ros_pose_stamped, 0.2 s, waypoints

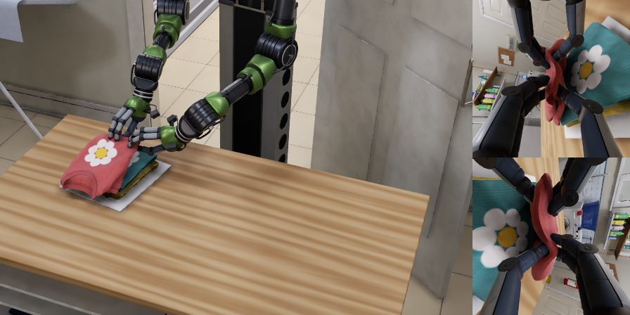R 542 -106 121, 91 -2 -42, 42 -1 91, 0, tips 0 -9 144, 12 6 147, -12 5 148. L 545 -37 121, 45 -86 -23, -32 9 -94, 1, tips 0 10 146, 12 -10 148, -12 -8 148. Base. Camera 1855 1087 1293, -70 -41 -58, -51 86 1
right_pose: {position: {x: 0.5423, y: -0.1063, z: 0.1210}, orientation: {x: 0.603, y: 0.586, z: 0.378, w: 0.386}}
right_gripper: {position: 0.0000}
right_thumb: {thumb_x: 0.0000, thumb_y: -0.0085, thumb_z: 0.1439}
right_index: {index_x: 0.0115, index_y: 0.0058, index_z: 0.1469}
right_middle: {middle_x: -0.0115, middle_y: 0.0054, middle_z: 0.1478}
left_pose: {position: {x: 0.5447, y: -0.0367, z: 0.1206}, orientation: {x: -0.279, y: 0.733, z: -0.616, w: 0.074}}
left_gripper: {position: 0.0012}
left_thumb: {thumb_x: 0.0000, thumb_y: 0.0095, thumb_z: 0.1459}
left_index: {index_x: 0.0115, index_y: -0.0095, index_z: 0.1478}
left_middle: {middle_x: -0.0115, middle_y: -0.0080, middle_z: 0.1475}
base: {forward: 0.0000, left: 0.0000, turn_left: 0.000}

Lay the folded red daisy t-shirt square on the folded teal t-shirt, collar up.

right_pose: {position: {x: 0.5347, y: -0.1055, z: 0.1154}, orientation: {x: 0.596, y: 0.590, z: 0.384, w: 0.387}}
right_thumb: {thumb_x: 0.0000, thumb_y: 0.0223, thumb_z: 0.1242}
right_index: {index_x: 0.0115, index_y: -0.0202, index_z: 0.1316}
right_middle: {middle_x: -0.0115, middle_y: -0.0232, middle_z: 0.1308}
left_pose: {position: {x: 0.5352, y: -0.0348, z: 0.1149}, orientation: {x: -0.280, y: 0.733, z: -0.615, w: 0.080}}
left_gripper: {position: 0.0000}
left_thumb: {thumb_x: 0.0000, thumb_y: -0.0244, thumb_z: 0.1233}
left_index: {index_x: 0.0115, index_y: 0.0195, index_z: 0.1311}
left_middle: {middle_x: -0.0115, middle_y: 0.0209, middle_z: 0.1313}
base: {forward: 0.0001, left: -0.0001, turn_left: 0.000}
